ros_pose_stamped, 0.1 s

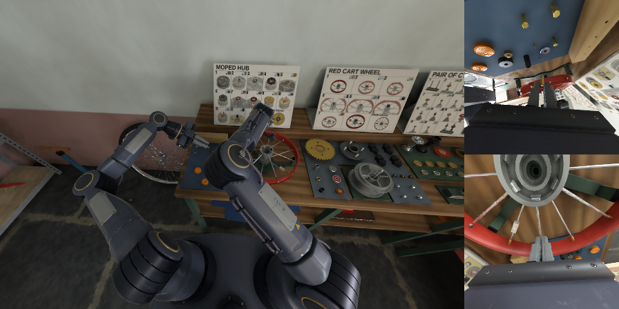R 559 0 81, 5 27 -96, -98 18 0, 2. L 544 177 104, 3 -80 -59, 93 -20 31, 8. Base. Head 5 52. Camera 49 8 679, 61 5 -79, 9 -100 0
right_pose: {position: {x: 0.5587, y: -0.0002, z: 0.0806}, orientation: {x: -0.634, y: 0.760, z: 0.089, w: 0.110}}
right_gripper: {position: 0.0018}
left_pose: {position: {x: 0.5442, y: 0.1772, z: 0.1037}, orientation: {x: 0.734, y: 0.507, z: -0.244, w: 0.380}}
left_gripper: {position: 0.0080}
base: {forward: 0.0000, left: 0.0000, turn_left: 0.000}
head: {pan: 0.087, tilt: 0.906}

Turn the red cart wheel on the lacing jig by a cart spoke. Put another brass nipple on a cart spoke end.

right_pose: {position: {x: 0.5389, y: 0.0038, z: 0.0798}, orientation: {x: -0.692, y: 0.708, z: 0.101, w: 0.099}}
right_gripper: {position: 0.0000}
left_pose: {position: {x: 0.5266, y: 0.1645, z: 0.1176}, orientation: {x: 0.803, y: 0.394, z: -0.171, w: 0.413}}
left_gripper: {position: 0.0000}
base: {forward: -0.0001, left: -0.0001, turn_left: 0.000}
